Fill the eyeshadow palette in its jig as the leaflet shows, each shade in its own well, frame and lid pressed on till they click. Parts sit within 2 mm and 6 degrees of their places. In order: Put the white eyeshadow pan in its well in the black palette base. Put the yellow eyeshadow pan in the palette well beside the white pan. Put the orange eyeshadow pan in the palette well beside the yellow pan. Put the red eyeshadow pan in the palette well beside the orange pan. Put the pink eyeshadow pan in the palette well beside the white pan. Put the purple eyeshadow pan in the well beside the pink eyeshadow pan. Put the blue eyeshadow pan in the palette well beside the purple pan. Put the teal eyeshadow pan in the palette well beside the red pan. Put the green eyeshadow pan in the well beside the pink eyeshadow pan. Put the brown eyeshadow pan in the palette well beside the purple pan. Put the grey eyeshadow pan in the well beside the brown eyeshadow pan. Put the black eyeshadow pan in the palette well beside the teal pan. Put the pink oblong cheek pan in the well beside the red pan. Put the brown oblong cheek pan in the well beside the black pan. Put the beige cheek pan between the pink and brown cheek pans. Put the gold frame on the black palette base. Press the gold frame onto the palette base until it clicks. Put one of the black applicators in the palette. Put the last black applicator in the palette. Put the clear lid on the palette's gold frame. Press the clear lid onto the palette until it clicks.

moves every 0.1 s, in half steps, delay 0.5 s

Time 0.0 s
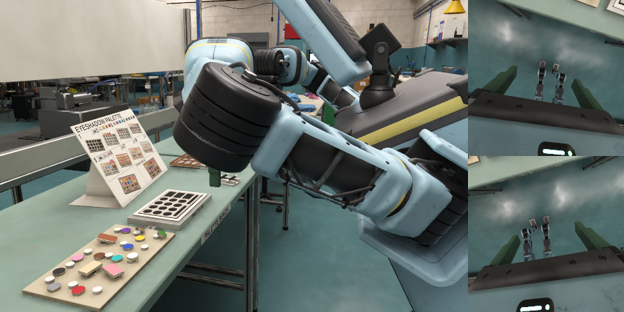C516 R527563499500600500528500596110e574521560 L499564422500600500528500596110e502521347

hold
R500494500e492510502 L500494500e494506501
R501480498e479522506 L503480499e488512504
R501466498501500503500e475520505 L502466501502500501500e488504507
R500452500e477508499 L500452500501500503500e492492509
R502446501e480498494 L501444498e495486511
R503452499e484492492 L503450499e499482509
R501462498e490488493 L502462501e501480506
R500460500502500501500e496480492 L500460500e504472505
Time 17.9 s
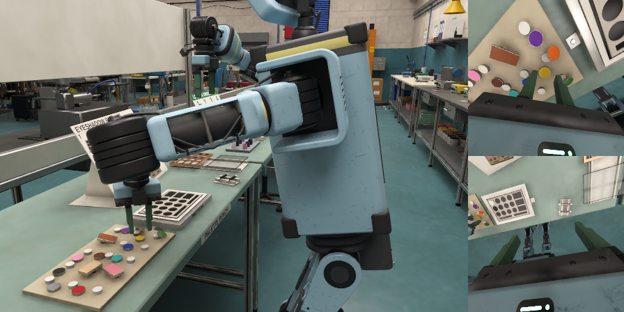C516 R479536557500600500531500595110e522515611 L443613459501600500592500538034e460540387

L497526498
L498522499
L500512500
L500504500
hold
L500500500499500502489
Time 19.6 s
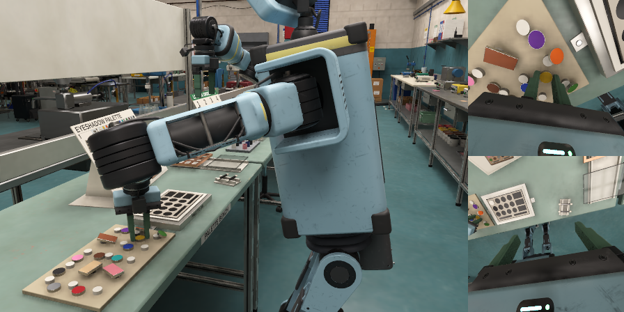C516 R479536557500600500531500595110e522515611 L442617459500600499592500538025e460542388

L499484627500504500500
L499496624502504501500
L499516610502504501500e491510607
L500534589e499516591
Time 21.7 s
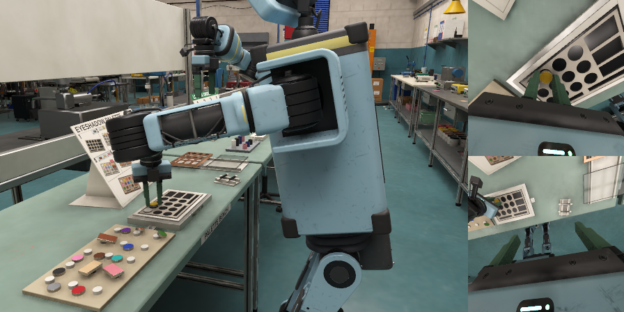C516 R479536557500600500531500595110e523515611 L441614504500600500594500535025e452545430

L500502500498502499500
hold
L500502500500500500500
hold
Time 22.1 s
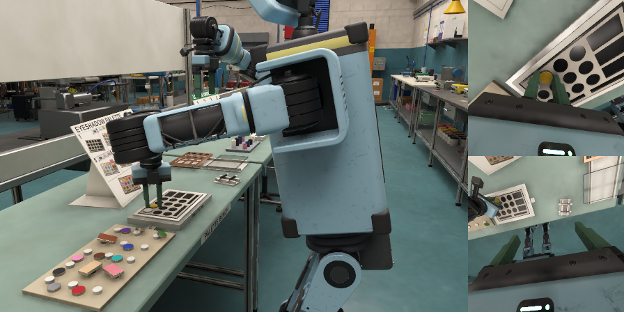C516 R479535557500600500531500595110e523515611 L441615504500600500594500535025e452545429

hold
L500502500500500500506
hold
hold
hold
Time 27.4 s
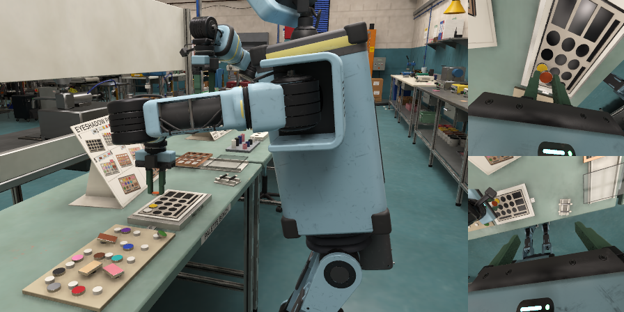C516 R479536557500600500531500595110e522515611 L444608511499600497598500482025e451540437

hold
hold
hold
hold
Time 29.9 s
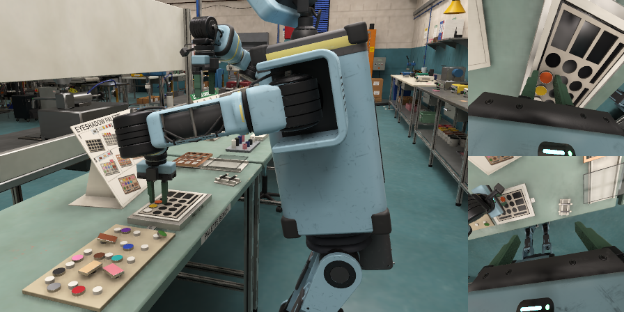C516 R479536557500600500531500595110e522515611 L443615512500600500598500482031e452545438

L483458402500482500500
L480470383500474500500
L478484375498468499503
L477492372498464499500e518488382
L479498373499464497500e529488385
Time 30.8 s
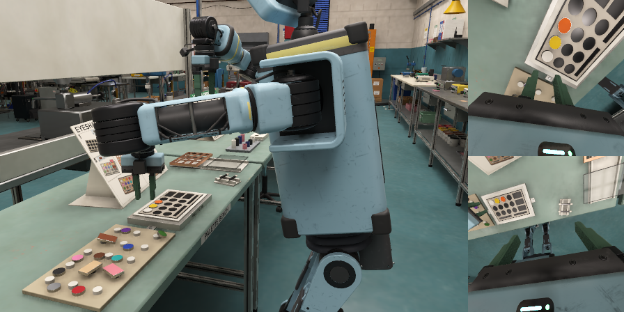C516 R479536557500600500531500595110e522515611 L438602482499600500600501505034e452536404

L479504373500462500500e560492417
L477504372500464500500e562492426
L477508372498466499500e559492436
L480518378498472499500
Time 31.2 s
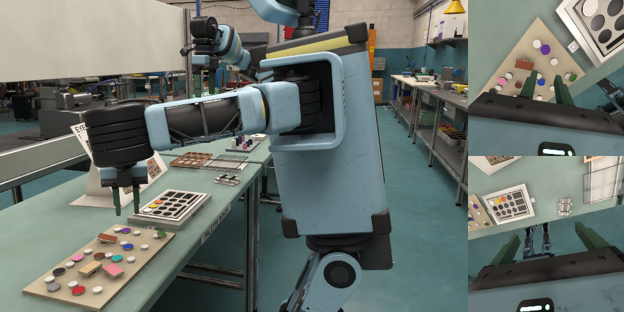C516 R479536557500600500531500595110e523515611 L434602454500600500595500532034e462534381

L481528388499480502500
L485534415499488502500
L492540451500494500500
L497532479
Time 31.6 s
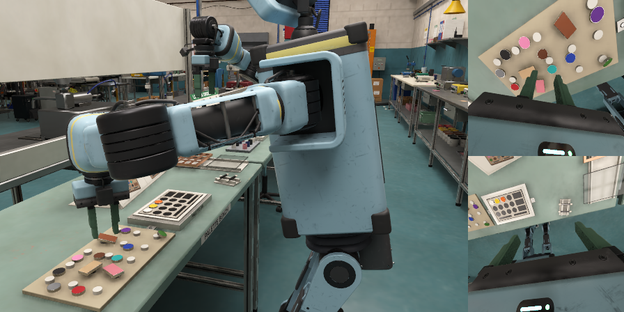C516 R479536557500600500531500595110e523515611 L429603423500600500580500559034e475532365

L499516494
hold
L500500500
hold
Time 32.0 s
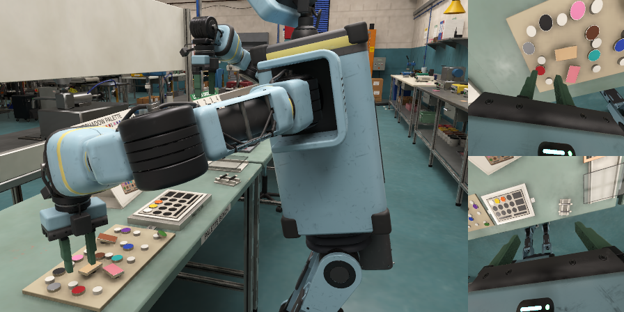C516 R479535557500600500531500595110e523515611 L426610405500600500574500568034e482533359

hold
hold
hold
L501514503
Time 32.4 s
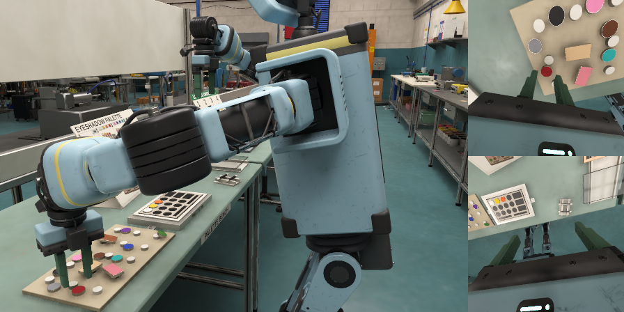C516 R479536557500600500531500595110e523515611 L425612404500600500574500568034e482534359

L499526504
L498530503
L499524502
L502516501
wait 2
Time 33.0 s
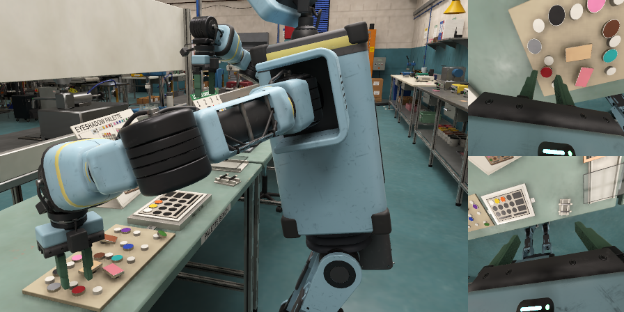C516 R479536557500600500531500595110e523515611 L425615405500600500574500568034e482535359

L500500500500500500489
hold
hold
hold
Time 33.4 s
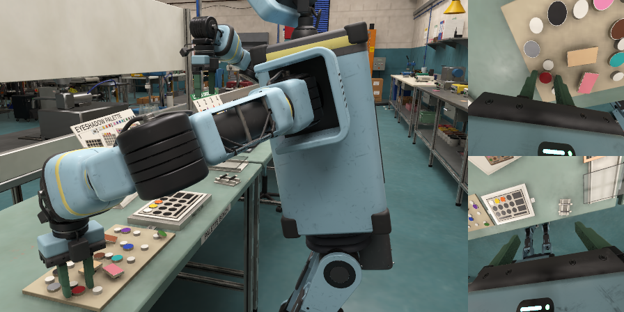C516 R479536557500600500531500595110e523515611 L425619405500600500574500568034e481536360

hold
hold
L500478500
L500458507
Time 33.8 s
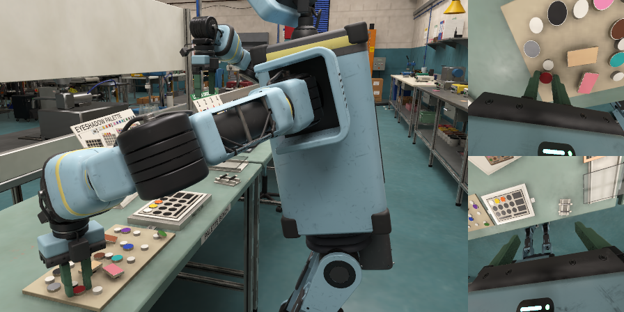C516 R479536557500600500531500595110e523515611 L425619405500600500574500568025e481536360

L504446537500502500500
L513448571e476486518
L516458602498506499500
L520472617498510499500
L522484625501514498500
L522490625501514498500
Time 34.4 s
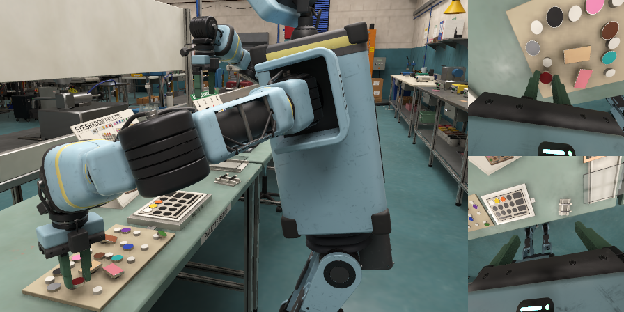C516 R479535557500600500531500595110e523515611 L426610410500600500574500567025e481534360

L522492625500514500500e441504578
L522494625500516500500e442502586
L522496625500516500500e448506593
L524498626501514498500e453510599
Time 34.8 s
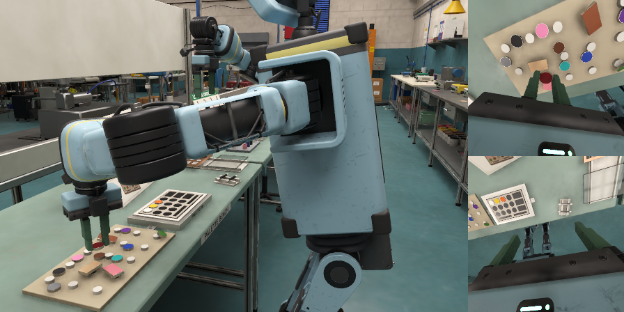C516 R479536557500600500531500595110e522515611 L430604432500600499578500562025e471534369

L522496625503514499500e459508605
L522496625500514500500e467506610
L522498625500514500500e474508615
L522498625502514501500e484506617
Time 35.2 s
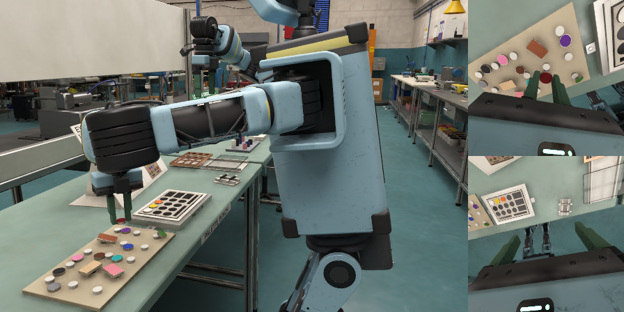C516 R479536557500600500531500595110e522515611 L435603459500600499585500553025e458535388

L523506624502514501500e493510618
L522508623502512501500e503510618
L522524611500510500500e512518612
L517534593e517522593
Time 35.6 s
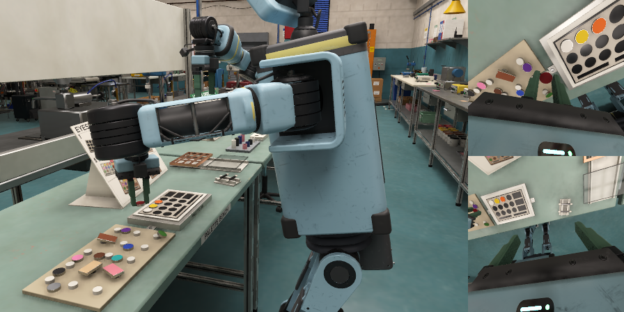C516 R479535557500600500531500595110e522515611 L439602487501600499590500544025e451537412

L508540556502502501500e516524559
L503542521e511522524
L499526504
hold
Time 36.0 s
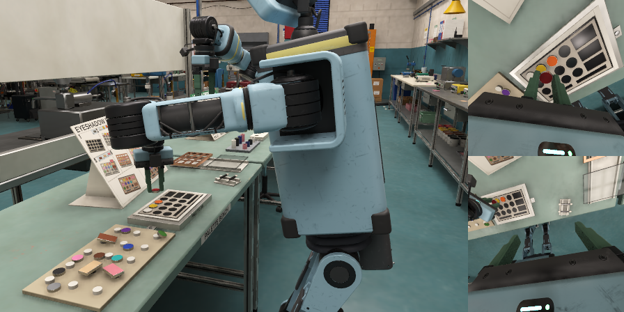C516 R479536557500600500531500595110e522515611 L444605513501600499594500535025e451539438

hold
hold
hold
L499500497
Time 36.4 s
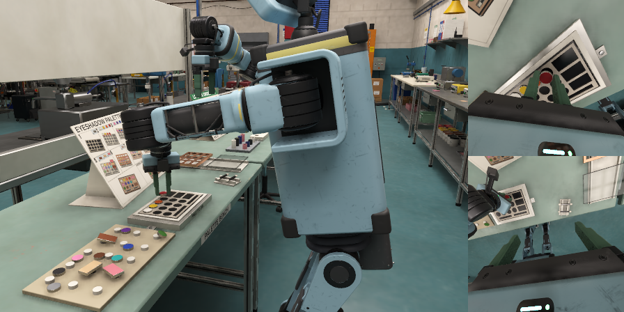C516 R479535557500600500531500595110e523515611 L445612520500600499594500535025e454543446

hold
hold
hold
L502508501
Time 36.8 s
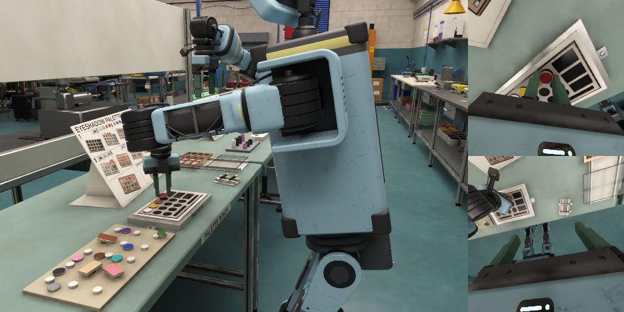C516 R479536557500600500531500595110e523515611 L445613521500600499594500535025e454544446

L503514502
L502514501
L500508500
L501506498
L501504498
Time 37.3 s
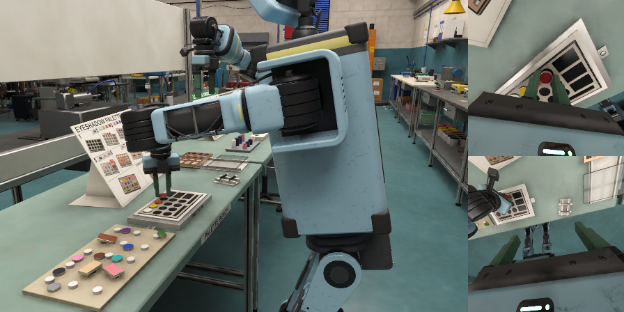C516 R479536557500600500531500595110e523515611 L445613520500600499594500535025e454544446

hold
hold
hold
L501502498
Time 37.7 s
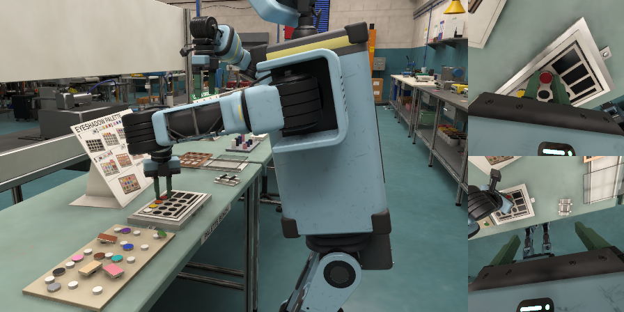C516 R479536557500600500531500595110e523515611 L446615520500600499594500535025e454545446

hold
hold
hold
L500502500498500499505
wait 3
L498492496
L497472493
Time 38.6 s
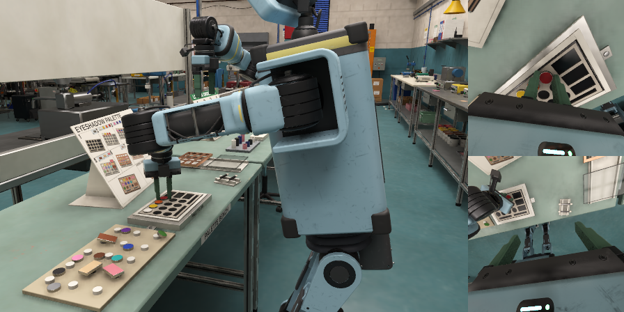C516 R479536557500600500531500595110e523515611 L446615520500600499594500534030e454545446

L489452476500502500500
L477446444
L464456413500504500500
L456470396e486474399
L454484385500506500504e493480395
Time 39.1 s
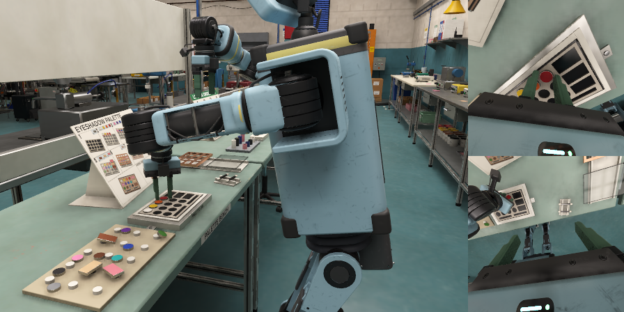C516 R479536557500600500531500595110e523515611 L446611519500600499594500534030e454544445

L452492384500506500500e502486393
L452496384501506498500e510490399
L452500384498506499500e516492405
L452500384500506500500e521492411
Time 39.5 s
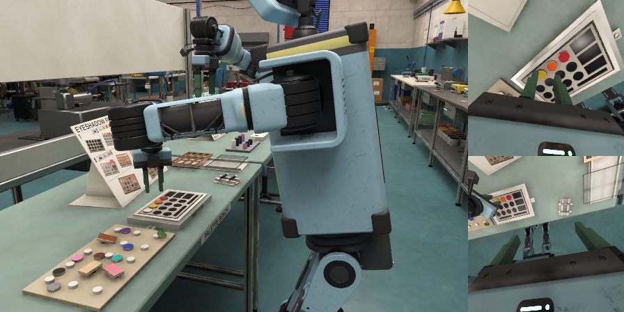C516 R479536557500600500531500595110e523515611 L439603503500600499595500532030e450538428

L454504382500506500500
L452506384500506500500
L454512385498506499500
L455518391498504499500
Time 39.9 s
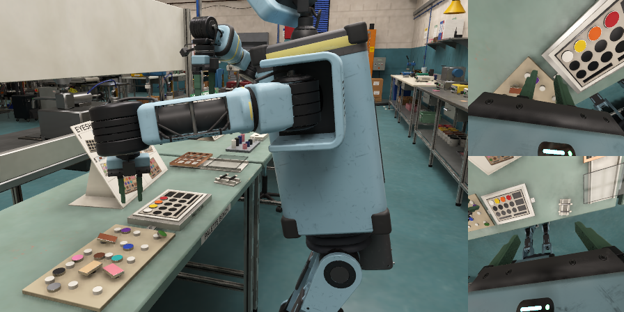C516 R479536557500600500531500595110e523515611 L427602475500600500596500527034e452536406

L460526401500504500500e524500453
L471534425
L483540457
L492532483499500502500
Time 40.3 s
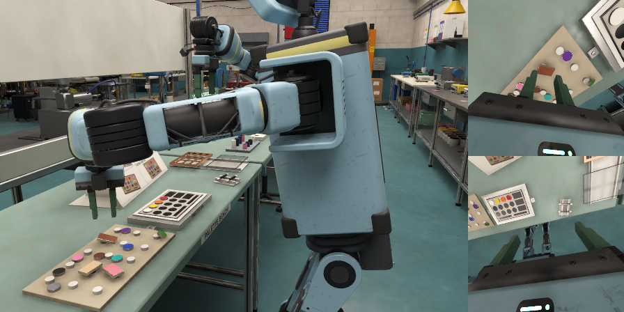C516 R479536557500600500531500595110e523515611 L417604449501600500597499523034e458535389

L499516494
hold
hold
hold
